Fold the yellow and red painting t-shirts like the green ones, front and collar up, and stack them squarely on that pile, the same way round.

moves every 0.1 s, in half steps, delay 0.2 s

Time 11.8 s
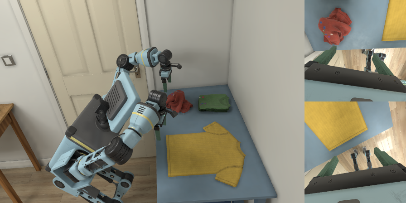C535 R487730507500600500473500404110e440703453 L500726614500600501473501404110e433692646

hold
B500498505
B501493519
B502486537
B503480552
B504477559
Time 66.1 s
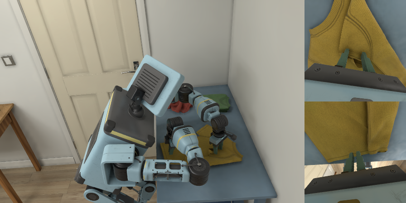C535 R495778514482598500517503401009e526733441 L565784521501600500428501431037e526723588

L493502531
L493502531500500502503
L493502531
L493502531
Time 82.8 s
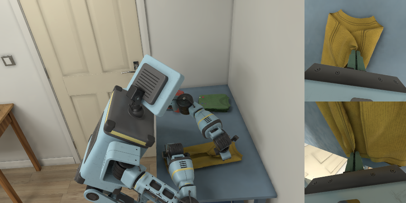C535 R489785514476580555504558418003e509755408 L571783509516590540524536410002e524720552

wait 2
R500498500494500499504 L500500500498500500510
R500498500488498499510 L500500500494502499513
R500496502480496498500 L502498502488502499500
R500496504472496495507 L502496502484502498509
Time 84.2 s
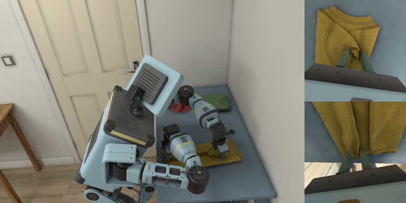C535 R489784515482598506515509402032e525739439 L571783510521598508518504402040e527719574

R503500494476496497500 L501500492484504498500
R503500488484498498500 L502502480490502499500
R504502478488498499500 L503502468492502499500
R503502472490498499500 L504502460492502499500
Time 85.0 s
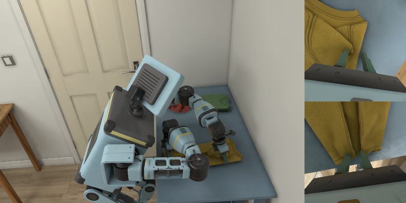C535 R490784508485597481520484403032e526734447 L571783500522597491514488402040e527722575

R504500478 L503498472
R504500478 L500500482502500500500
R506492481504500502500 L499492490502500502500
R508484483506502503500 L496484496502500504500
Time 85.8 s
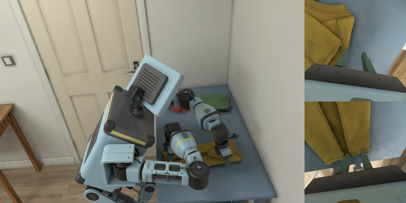C535 R493780499485598485519488402032e524731434 L571778492518598492515490402040e526720564

R507472493 L488468499502498504500
R505480494502500500500 L492476501502500504500
R502488498 L496486502
R502496500
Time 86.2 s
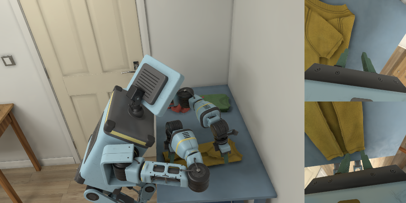C535 R494774497485598488518491402032e524729430 L568772491516599494516491402040e526717564

hold
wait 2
B501499502
B502496505
B503494508
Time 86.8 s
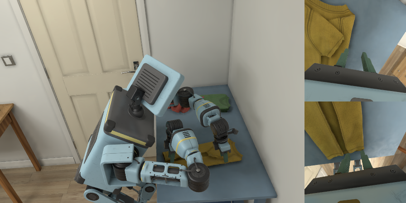C535 R495773497485598489518491402032e524728429 L568770492515599494516491402040e526717564

B504493509
B504493509
B503494507
hold
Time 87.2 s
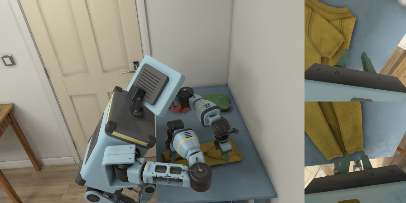C535 R496773496485598488520491402032e527728429 L570770492515599494518492402040e526717564

hold
hold
hold
hold
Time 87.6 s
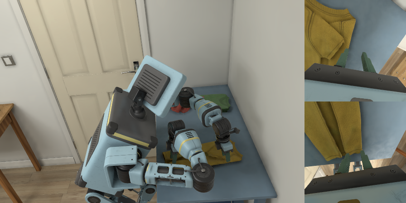C535 R497773495485598488521492403032e529728429 L571770493515599494519492402040e526717564

hold
hold
hold
hold
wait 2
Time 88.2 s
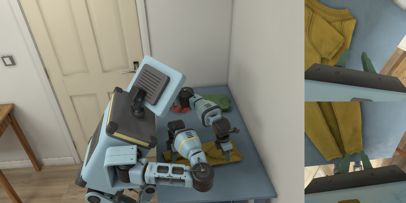C535 R497773495485598488521491403032e528728429 L571770493515599494519491402040e526717564

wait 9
R509496495500504500500e497490490 L501500508500506500500
R519494488502510500500e493480473 L504498519500512500500
R532490481502514500500 L507498531500516498500
R541488476502518500500 L506498537500522498500
R547486477502522498500 L508496541500526500500
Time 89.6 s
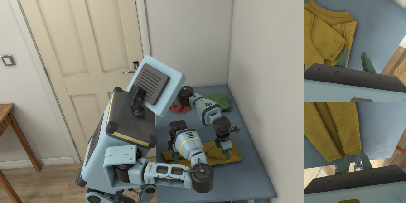C535 R500772494484598490517492402032e528726426 L571770495515599494513492401040e526716566

R549488477502524498500 L507498543500526500497
R549490479504524498500 L509498543500526498500
R548492483504522500500 L509498543500528498500
R550492485502522500500 L508498541500528498500
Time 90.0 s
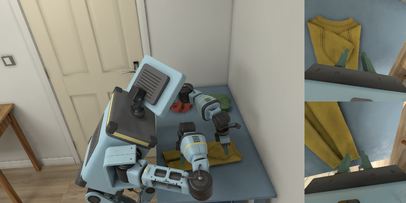C535 R511769489484598494499494400032e525725417 L573770505514599491494492401037e527717575

R550494485502524498500 L508500539500526498500
R549494489502524498500 L508500537502526500500
R549496489504524498500 L510498535502528500500
R549496491504522498500e495494487 L510498533500528498500e493498525
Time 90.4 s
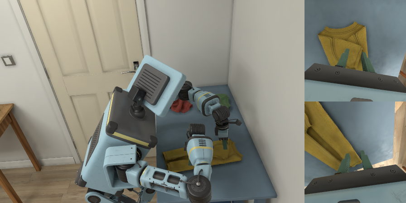C535 R522768485483599500482497402032e522725411 L575769514514598488473492404037e526718584

R551498493502522498500e497492494 L509500533500528498497e495498528
R551498495502524498500 L509500531500528498497e495504524
R551498497502524498500 L509500529500526500500e496506520
R551500497504522498500 L507500525500526500500e496504516
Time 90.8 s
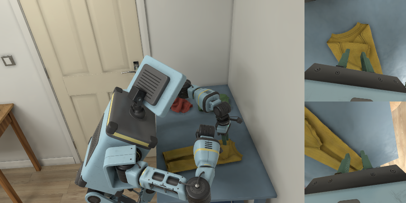C535 R533767484484599505465499406032e521725408 L577769521512598486452493412034e525719590

R551500497504522498500 L509498525500526498500
R549500497502524500500 L508500523500528498500
R548500499502524500500 L508502521500528498500
R550502501502524500500 L510502519500524498500
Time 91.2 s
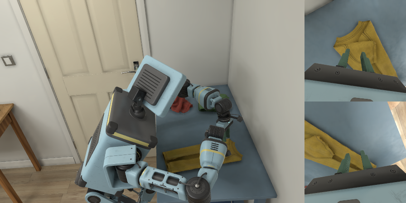C535 R544767483486599510448502414032e521725408 L578769527509598484435494424034e524720594

R550504503500526500500 L508502517500522500500
R549506507500528502500 L508504515500520500500
R551508514500528502500 L508508515498520498500
R551512516500528502500 L508510517498520498500
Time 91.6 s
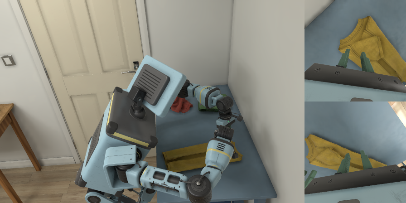C535 R557767484487598514431501428032e523725412 L581770532506598482421494439034e524721596

R550512517500528502500 L508510517500520500500
R550514521500526502500 L508512515500522500500
R552516526500526502500 L509514513498522500500
R551520530500528502500 L509516513498520498500
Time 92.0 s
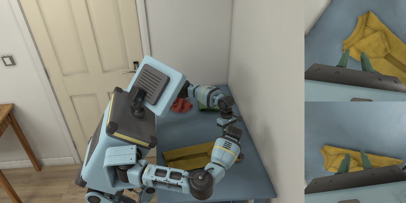C535 R567769487488598516418500442032e525726418 L582772535504598481413494451034e523723597

R551520532500528502500 L511516511500520498500e498504500
R551520532498526502500 L509516509500520500500e503502492
R551522534500526502500 L509516507498520500500
R548522535500526502500 L507518507498520498500
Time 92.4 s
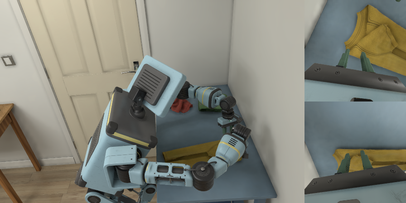C535 R578774494489598518408497461032e529727429 L584775537502598480406494466034e524725597

R545522533500524502500 L508518505498518498500
R533516526500520500500 L506514503500514500500
R524512519500514500500 L504508502500510500500
R513506509 L502504500500506500500
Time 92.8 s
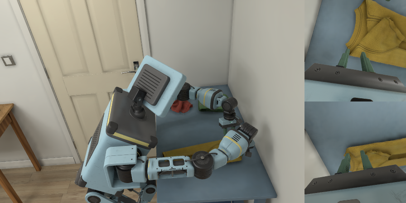C535 R589779501490598520403495478032e530728445 L586779539499598478402495479034e524727596

hold
hold
hold
R502510500 L500508502
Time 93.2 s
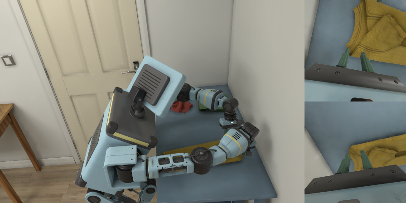C535 R591780503491598520402495483032e530728452 L586780539498598479402494483034e524728595

R502520500 L500518504
R500526500498502500500 L500522504
R500524500 L500520502500500498500
R500522502 L500520502
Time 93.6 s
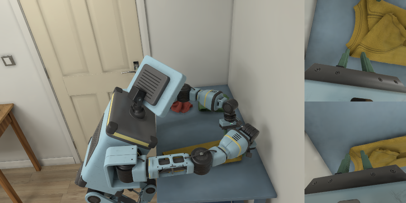C535 R591783503491598520402495483032e530729452 L586782539498598479402494483034e524729595

R498520502 L500520502
R498514500
L500504500
hold
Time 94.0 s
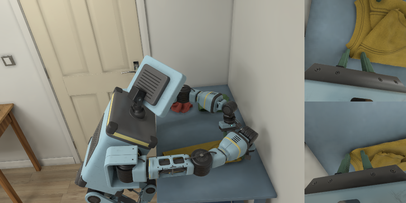C535 R591787504492598519402495484032e530732452 L586786540499598479402495483034e524731596

R502500500
hold
hold
hold
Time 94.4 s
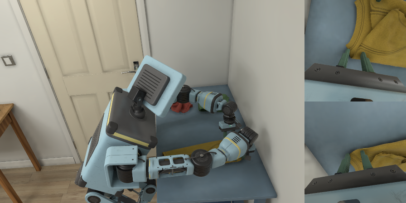C535 R591788503492598519401495484032e530732452 L586786540499598479402495483034e524732596

R500502500 L500502500
R500504500 L500504500
R500504500 L500506500
R500504502
R498506502
L498506498
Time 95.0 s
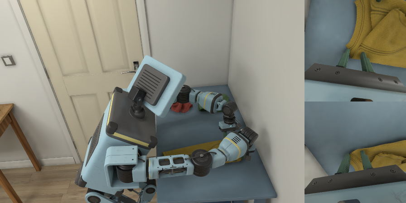C535 R591788503492598519401495484032e530732452 L586787540499598479402495483034e524732596

R496504500500500500494 L496506498500500500490
R496506500 L494506499500500500490
R496506498500500500490 L494506499
R496506500 L496508500500500500497
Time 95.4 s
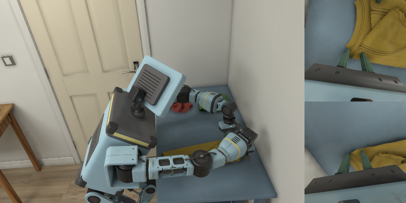C535 R590788504492598519402495484026e530733452 L586787539499598479402495483026e524732596

R496508500500500500494 L496508500500500500490
R496506500 L496506500
R496508500500500500494 L496508500500500500496
R496508500 L496508500
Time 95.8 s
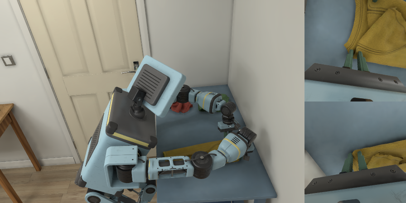C535 R589788503492598519402495483015e530733450 L584787539499598478402495483014e523732597

R496506500500500500497 L496506500500500500496
R494508499 L494506499
R496508500500500500495 L496508500
hold
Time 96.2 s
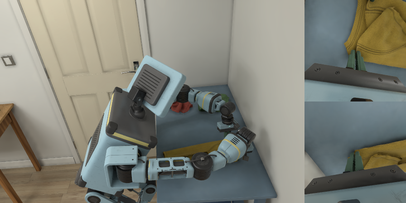C535 R588788503492598519401495483004e530733448 L583787539499598478402495483004e523732598

hold
hold
hold
hold
hold
hold
L498506500
hold
L498508500
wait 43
R498500498 L498500500
R496492498500500500500 L496492500502502500500
R494480499500500496500 L494482497502502498495
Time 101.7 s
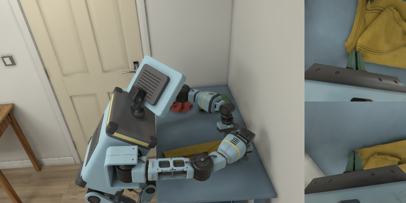C535 R588788503492598520401496483002e530733447 L583787539500598478402496483004e523732598

R492470499501500494500 L490472497500500496500
R488468499501500494500 L488468497501500494500
R486470499500500496500 L486470499503500494500
R482472496501500494500 L482472496503500494500
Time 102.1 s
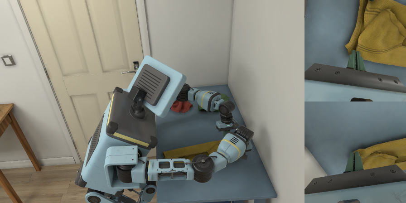C535 R586783503495598520401499483002e530731441 L581782539501598479401498483002e522730601

R480472496503500494500 L478474496501500494500
R476474495503500494500 L474476495501500494500
R472478497501500492500 L472476495501500492500
R470482495501500492500 L470480497501500492500e489482523
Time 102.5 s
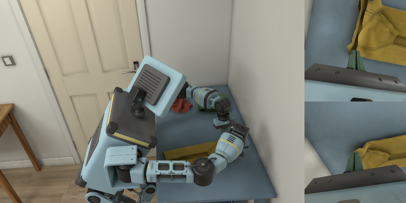C535 R583777502499598521401503483002e530729436 L578777538506598481401503483002e521727604

R470484495501500494500 L470484495501500494500
R476486495500500496500 L476488495
R482492496 L482492498500502498500
R492496499500500498500 L490496499
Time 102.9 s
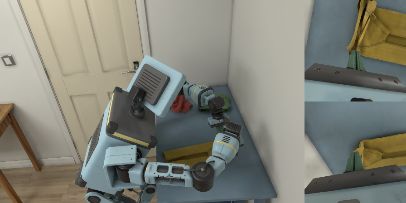C535 R576773501505598521402508483002e528727428 L572772537512598481402509483002e519724608

R498500500 L496500500
hold
hold
hold
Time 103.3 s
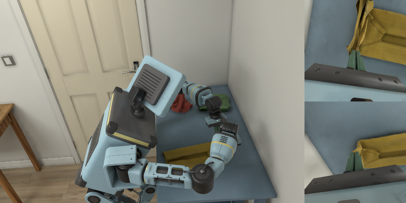C535 R574772501506597522402510483002e528726425 L569771536512597481402509484002e519723610

hold
R494490499500500498500 L494490499500500498500
R486478499500500496500 L488478499501500494500
R478464496503498494500 L480464496503498492500
R472458495503498492500 L472458495503500492500
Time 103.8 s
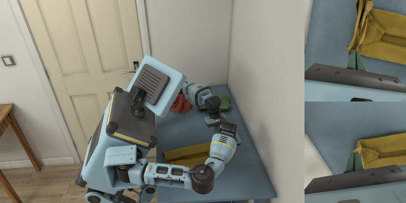C535 R573770501507597522402511483002e527726425 L568770536514597481402511484002e518723610

R470454495501500490500 L470454495501500490500
R472454495501500490500 L472454497501500492500
R476462497503500494500 L478462498501500494500e493474507
R484474498502500496500 L484474496501500494500
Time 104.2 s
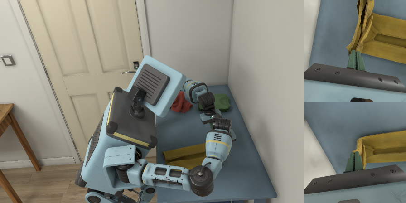C535 R567761500514596523403518483002e526722420 L562760535521596483403518483002e517719612

R492488499 L492488497
R498496500
L500500500
hold
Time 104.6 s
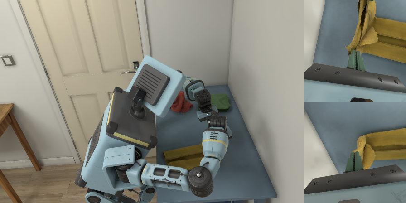C535 R564756499516596524404520483002e525719417 L559755535524596483404521483002e516715613

hold
B497500500
B488498500
B474496499
R494496497500500498500 B460494499
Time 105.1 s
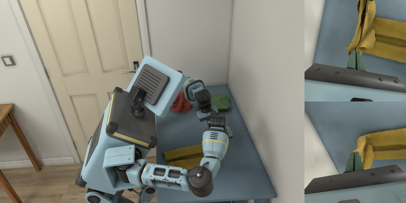C535 R564756499516596524404520483002e524719417 L559756535524596483404521483002e515715613

B450493499
B445492499
B443491499
R500500500 B445491499
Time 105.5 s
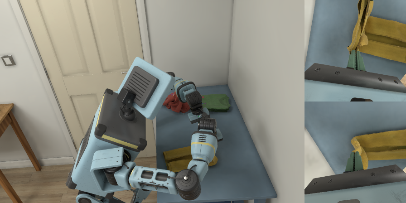C535 R548756496516596524404520483002e508719414 L543755532524596483404521484002e500715610

B451493499
B460494499
B473496500
B488498500
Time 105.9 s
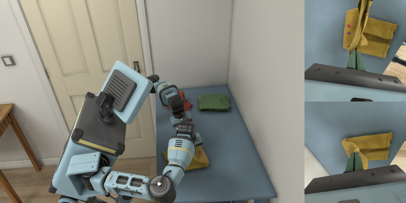C535 R523756491517596524404521484002e484719409 L519755527524596483404521484002e476715606

hold
hold
hold
hold
